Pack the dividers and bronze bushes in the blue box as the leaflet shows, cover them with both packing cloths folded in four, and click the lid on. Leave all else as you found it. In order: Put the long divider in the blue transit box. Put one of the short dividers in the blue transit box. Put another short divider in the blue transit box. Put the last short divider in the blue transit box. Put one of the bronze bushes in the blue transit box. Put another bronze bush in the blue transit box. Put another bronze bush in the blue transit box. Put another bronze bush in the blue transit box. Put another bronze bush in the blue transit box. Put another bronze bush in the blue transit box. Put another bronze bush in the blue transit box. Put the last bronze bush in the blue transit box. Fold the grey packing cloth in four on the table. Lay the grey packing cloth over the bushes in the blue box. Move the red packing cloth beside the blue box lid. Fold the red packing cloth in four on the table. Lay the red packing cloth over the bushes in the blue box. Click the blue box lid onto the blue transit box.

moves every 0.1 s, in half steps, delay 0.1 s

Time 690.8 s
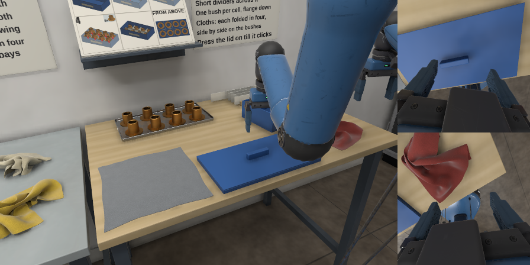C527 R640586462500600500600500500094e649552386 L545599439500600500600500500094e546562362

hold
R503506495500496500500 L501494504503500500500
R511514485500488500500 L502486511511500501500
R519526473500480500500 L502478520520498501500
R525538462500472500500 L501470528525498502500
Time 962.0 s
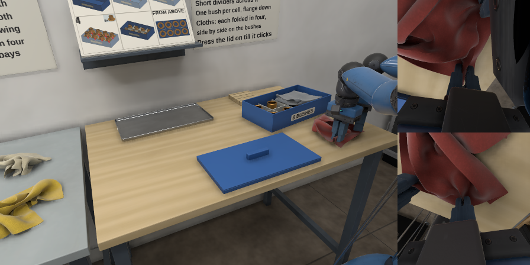C527 R638616466490598486556517581003e706551425 L614618454500600500556500417010e607550375

R504462507 L504460507
R505460509 L505460509
R506460510 L506460510
R508460512 L508460512
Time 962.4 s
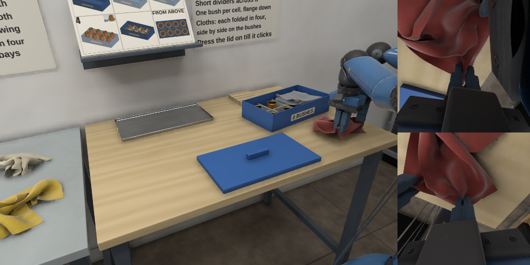C527 R639607468490598486556517581003e706551425 L615609456500600500556500417010e607551377

R509460513 L509460513
R509462513 L509460516
R508462515 L509462516
R509462516 L510462515
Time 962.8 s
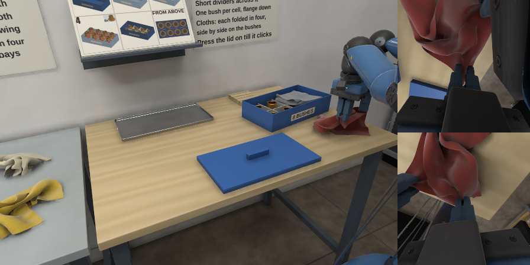C527 R641598471490598486556517581003e705551426 L617600459500600500557500418010e607551381

R509462516 L509462513
R509462513 L509464513
R508468512 L509468513
R506474510 L506472510
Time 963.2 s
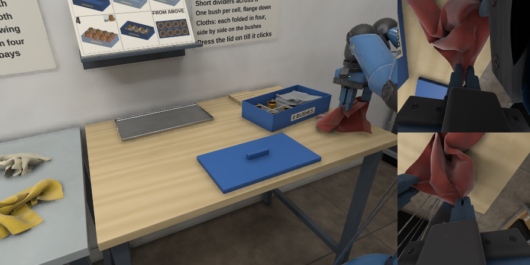C527 R643590475490598486556517581003e704551428 L620592463500600500556500417010e608551386

R505480506 L504480507
R504486504 L504486504
R503492503
L500498500
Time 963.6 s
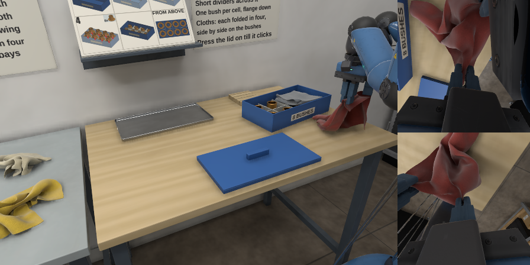C527 R644587476490598486556517581003e703551429 L620589464500600500557500417010e608551388

R499500499
hold
hold
hold
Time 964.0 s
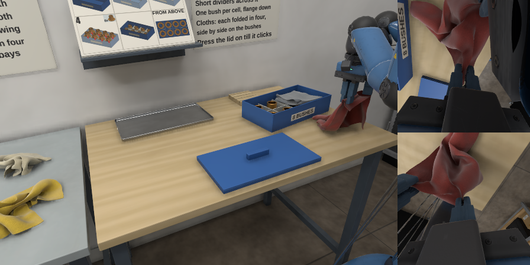C527 R644587476490598486556517581003e703551429 L620589464500600500556500417010e608551388

hold
hold
hold
hold
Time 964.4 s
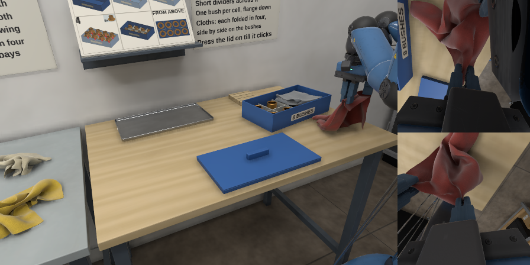C527 R644587476490598486556517581003e703551429 L620589464500600500556500417010e608551388

hold
hold
hold
hold
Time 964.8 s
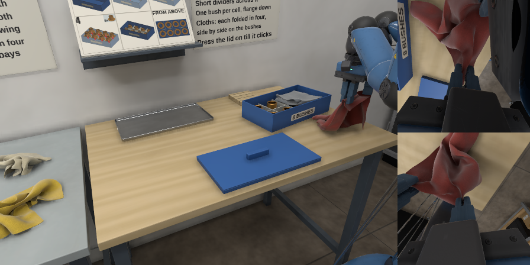C527 R644587476490598486556517581003e703551429 L620589464500600500556500417010e608551388

hold
hold
hold
hold
hold
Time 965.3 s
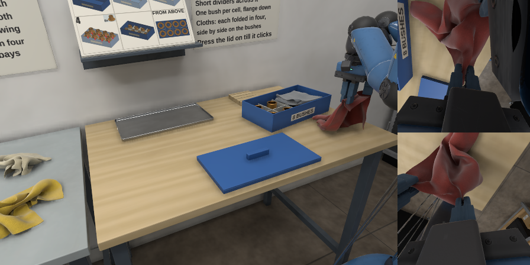C527 R644587476490598486556517581003e703551429 L620589464500600500556500417010e608551388

R494506500 L494506500
R489512499 L489512499
R483518499 L483520499
R479524497 L479524497
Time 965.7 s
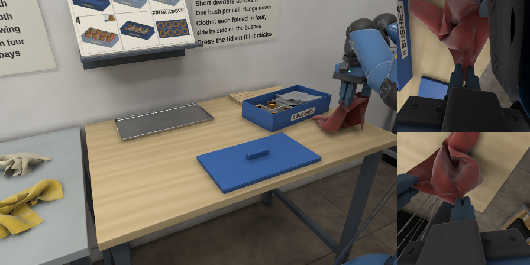C527 R642589476490598486556517581003e702551429 L618591464500600500557500417010e608551387

R475526496 L475526496
R475526496 L475526496
R475524496 L475526496
R475524496 L475524496
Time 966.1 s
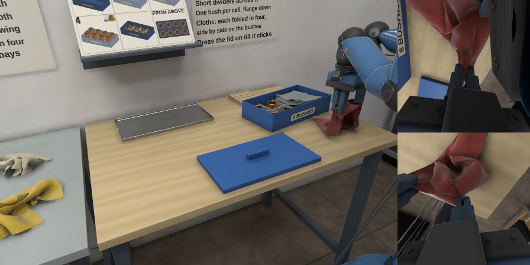C527 R636595475490598486556517581003e700550430 L612597463500600500557500417010e607551384

R475524496 L475524496
R473524497 L475524496
R473524497 L473524497
R475524496 L473524497
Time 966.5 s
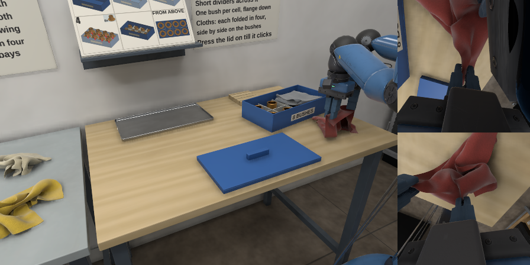C527 R630601474490598486556517581003e698550432 L607603462500600500556500417010e607551382

R473524494 L473524494
R475524496 L473524494
R475524496 L475524496
R475524496 L475524496
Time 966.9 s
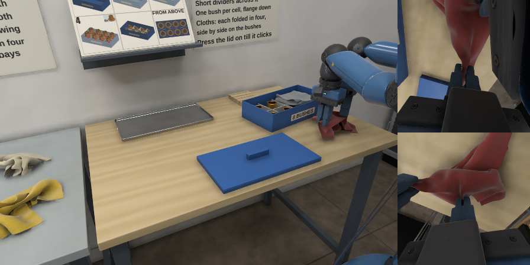C527 R624607473490598486556517581003e694549434 L601609461500600500557500417010e608551382

R473524497 L475524496
R472524495 L472524495
R473522494 L472522495
R473522497 L472520495
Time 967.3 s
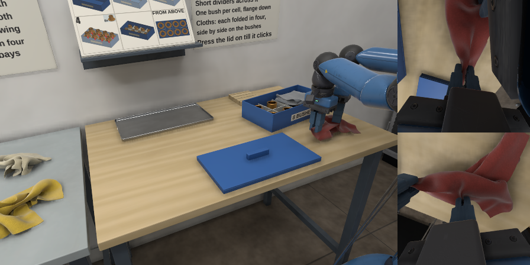C527 R618612472490598486556517581003e690548436 L595614460500600500556500417010e608551381

R472522495 L472516495
R472518495 L473512497
R476512497 L477506499
R483508499 L482504497
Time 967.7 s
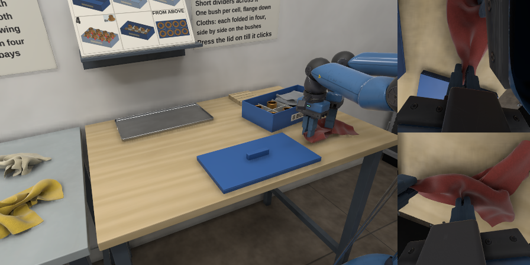C527 R612616471490598486556517581003e685547438 L589617459500600500556500417010e608551382

R492504499
R499502499
hold
hold
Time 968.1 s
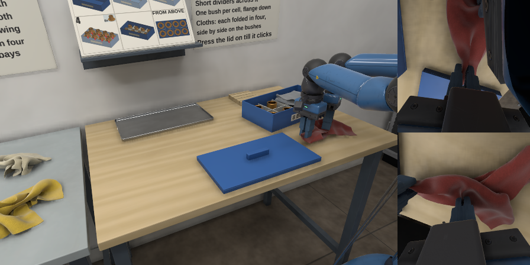C527 R611617471490598486556517581003e684547438 L588617459500600500556500417010e608551382

hold
R500500500500500500516
hold
hold
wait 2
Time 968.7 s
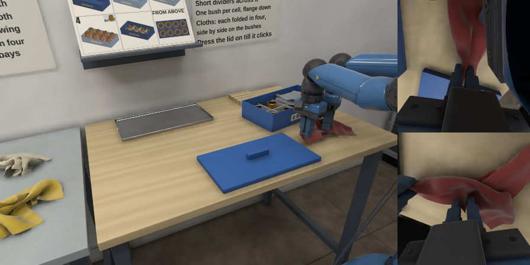C527 R611617471490598486556517581019e684547438 L588617459500600500556500417010e608551382

hold
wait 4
R504480502500500500506
R507462502500500500510
R511460504500498500500
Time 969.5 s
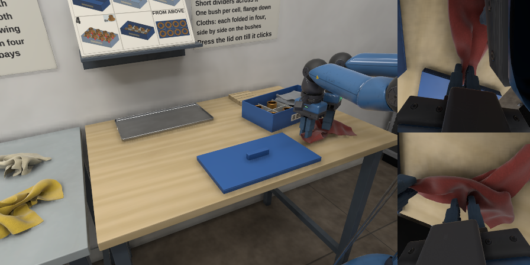C527 R611614471490598486556517581019e685547438 L588617459500600500556500417010e608551382

R515468502501494499512
R524482503504484499500
R534496505506474498500
R538502504506470498500
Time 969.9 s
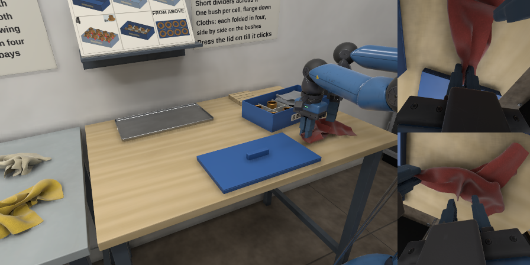C527 R616609472491599487549515586031e689548436 L588617459500600500556500417010e608551382

R541502504509468498504
R541502504509468498500
R539502505509470498500
R539502505509470498500
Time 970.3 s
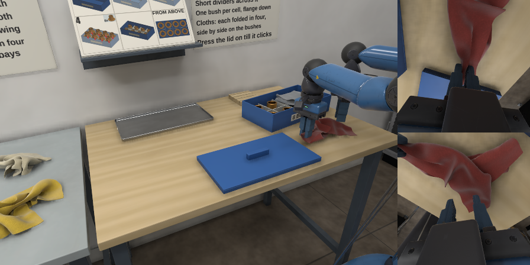C527 R624609473495599491530510595035e693549434 L588617459500600500556500417010e608551382

R539502505507470496504
R541502504507470496500
R538502504507470499500
R530502503507476499500
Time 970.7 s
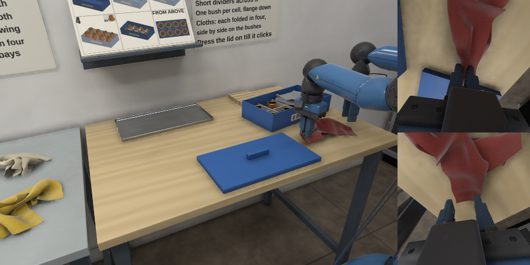C527 R634610474499600497504503600039e701550429 L588617459500600500556500417010e608551382

R523500501506484498500
R511500501501490499500
hold
hold
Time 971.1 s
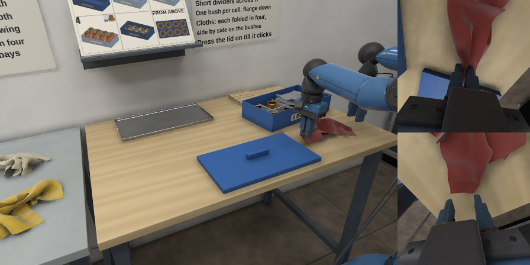C527 R638610475500600500493500600039e703551428 L588617459500600500556500417010e608551382

hold
R497516500501504499500
R496534498501506499500
R492540497500506500500
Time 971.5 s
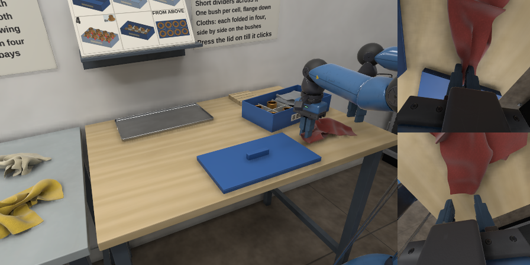C527 R637613475500600500494500600039e702551428 L588617459500600500556500417010e608551382

R492538497500506500497
R494530500
R497522500501504501500
R499516499
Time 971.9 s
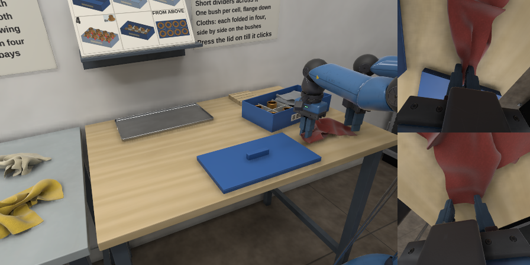C527 R636620474500600500498500600039e701550429 L588617459500600500556500417010e608551382

R499514499500500500500
R500510500
R500508500
R500506500
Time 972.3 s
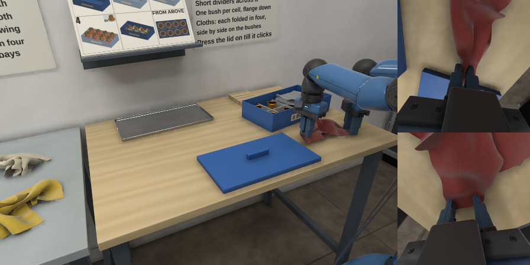C527 R636623474500600500498500600035e700550429 L588617459500600500556500417010e608551382

hold
hold
R500506500500500500495
hold
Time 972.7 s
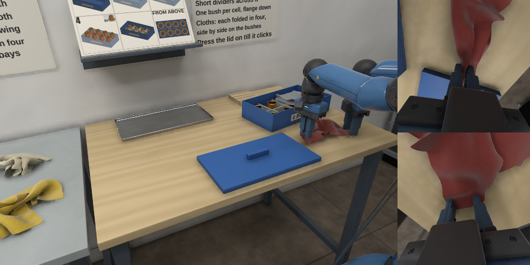C527 R636623474500600501499499600035e700550429 L588617459500600500556500417010e608551382

hold
hold
hold
hold
R501506499497500500496
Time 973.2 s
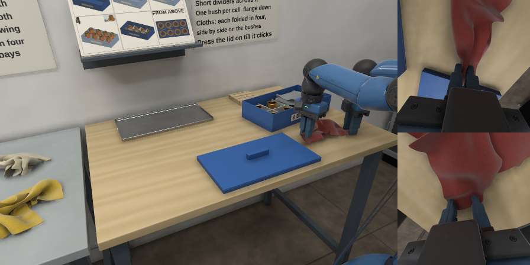C527 R635623474500600501499499600031e700550429 L588617459500600500556500417010e608551382

hold
hold
hold
R503506497499500499495
hold
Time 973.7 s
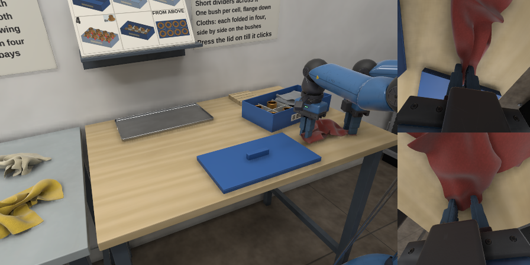C527 R635623474500600501499499600022e700550429 L588617459500600500556500417010e608551382

hold
hold
R503506497499500499495
hold
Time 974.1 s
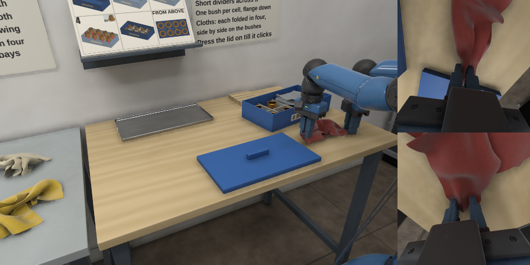C527 R635623474500600501499499600018e700550429 L588617459500600500556500417010e608551382

hold
hold
R503506497497500500495
hold
hold
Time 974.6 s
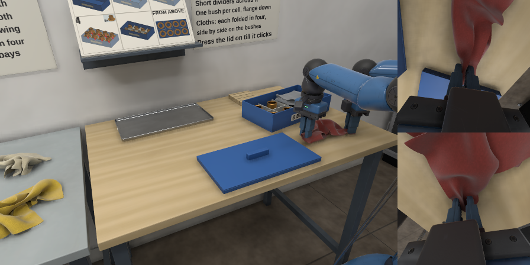C527 R635623474500600501499499600013e700550429 L588617459500600500556500417010e608551382

hold
R503506497500500500496
hold
hold
hold
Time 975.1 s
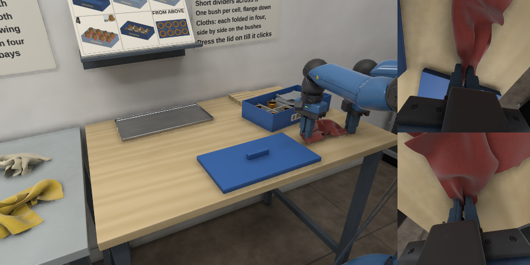C527 R635623474499600501499499600009e701550429 L588617459500600500556500417010e608551382

R503506497499500499497
hold
R501506499499500499504
hold
R501506499499500499495
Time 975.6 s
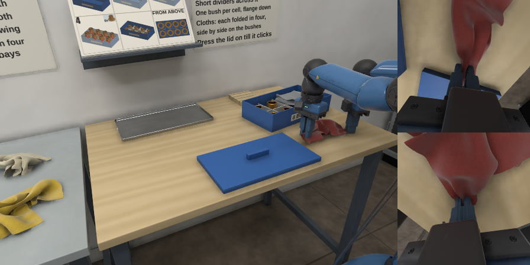C527 R635623474500600501499499600004e700550429 L588617459500600500556500417010e608551382

hold
hold
hold
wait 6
R504498502500498500500 L500494500501502499500
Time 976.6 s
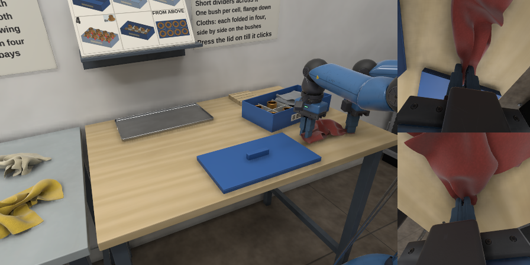C527 R635623474500600501499499600003e700550429 L588617459500600500556500417010e608551382

R504490504500496500500 L500488500
R504478507501494501500 L500484500501502501500
R504468507503494500500 L501478501503502503500
R506460510503492500500 L503472500504504502500
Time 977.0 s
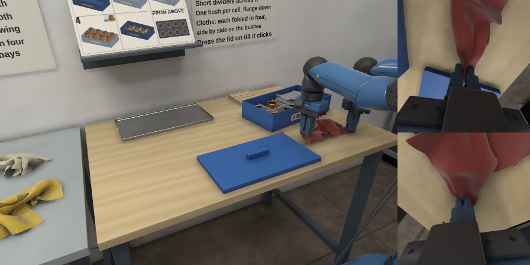C527 R636620475499600502496498600003e702551428 L588614459499600501555501417010e608551381

R508452512504490502500 L503468500504504502500
R508450512506488500500 L501466501504504502500
R506452513506488500500 L501466501504506502500
R508450515504490502500 L503464503504506502500
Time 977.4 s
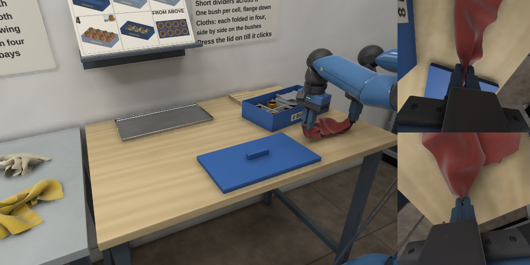C527 R638609478498600505488495599003e703551427 L588607459498600505552505415010e609551379

R508450515507490502500 L504462504505504503500
R509452516513490502500 L504458507510504505500
R512452516515492502500 L502456509515506508500
R513452515517492504500 L502454511518506508500
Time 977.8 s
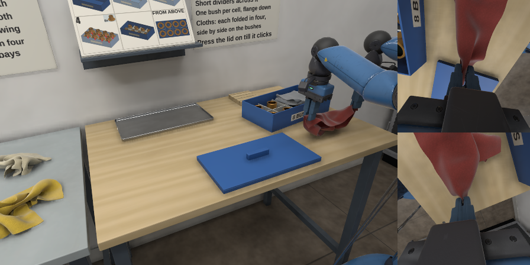C527 R640598482496599512480487597003e705551426 L589598461495599511549512414010e609550376

R512452516518490505500 L502452511518504508500
R513452518518490505500 L503452513515504508500
R513452518518490505500 L502452514515506508500
R512450519518492505500 L502452514518506508500
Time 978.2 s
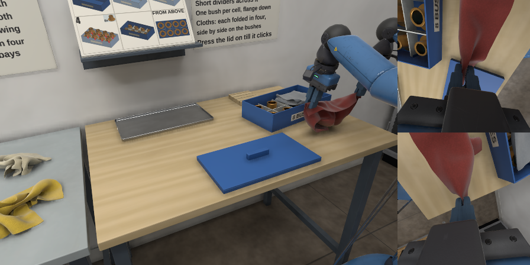C527 R643587485491596525474473593003e710551423 L589587464489596524544526414010e609550373

R510450520520492504500 L503452516518504508500
R509452522520494504500 L502450517518504508500
R509452522518496505500 L502450520515502508500
R507452523518498505500 L501452523515502508500
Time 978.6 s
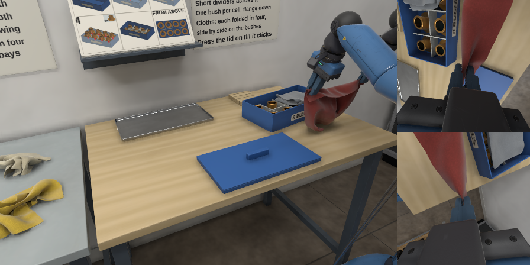C527 R645576490485591538471460587003e712551421 L590576467485591538539541417010e609550371

R504452526518498505500 L500452524518502508500
R504452526518498505500 L501452526518502508500
R504450526518498505500 L501452526515502508500
R504450526518498505500 L501450526517502507500
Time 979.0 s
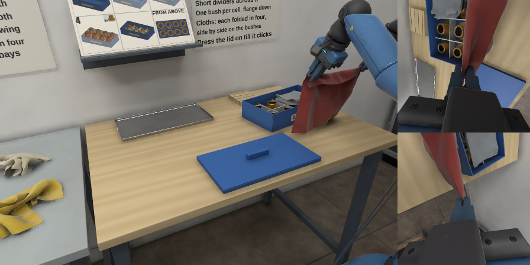C527 R646565495481585549471447580003e712551420 L590565473480585549535553423010e608550373

R504450526518498505500 L501450523518502508500
R504450526517498507500 L501450523516502509500
R504452526517498507500 L501452523515502508500
R504456523518500505500 L501456523514500506500
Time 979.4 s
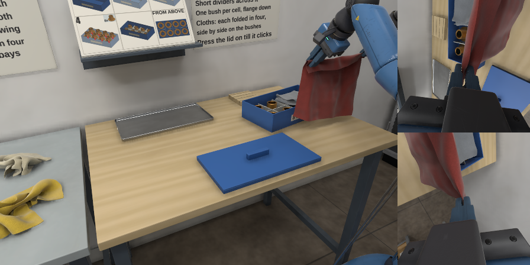C527 R647554501476577560473436572003e712551420 L590554478475576560530564430010e608550375

R504462520515500505500 L502462520514500506500
R503468516511498504500 L502468514512502505500
R502474511510498502500 L502472511510502505500
R502480509508500503500 L499480508507500505500
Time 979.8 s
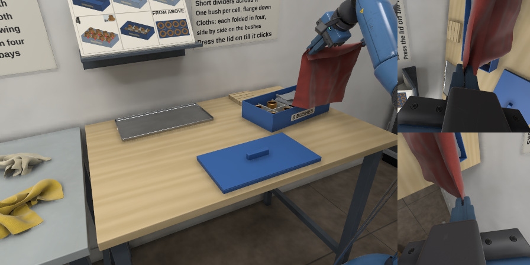C527 R648547505474570566474429565003e711551421 L591547482473570566527571435006e607551377

R501486507505500503500 L500486506504500502500
R501492504 L500492503503500500500
L500498503
hold
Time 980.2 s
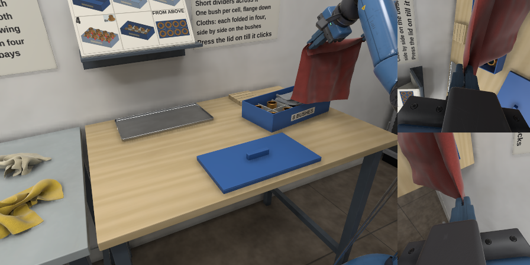C527 R648543507472567569475426562003e711551421 L591544483472567569525574438006e607551378

hold
hold
hold
hold
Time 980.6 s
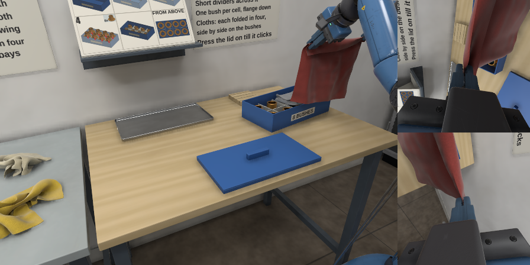C527 R648543507472567569475426562003e711551421 L591544483472567569525574438006e607551378

hold
hold
hold
hold
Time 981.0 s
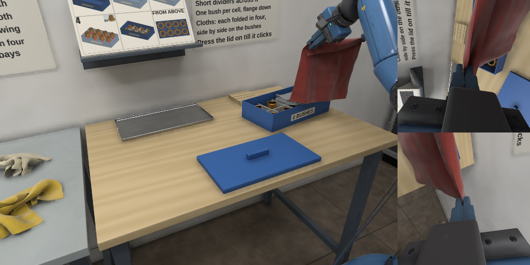C527 R648543507472567569475426562003e711551421 L591544483472567569525574438006e607551378

B499502500
B494508500
B488516500
B482524500
